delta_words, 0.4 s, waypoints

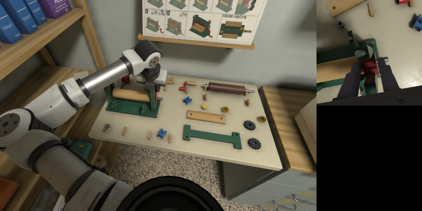R -19 466 491, 6 94 34, 98 0 -18, 31. Base. Head 10 50. Camera 605, 0 76 65, 100 0 0

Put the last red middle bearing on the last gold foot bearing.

R left 23 up 58 near 6 tipnear 1 cw 6 tipleft 2 open 4 B500500500 E499500
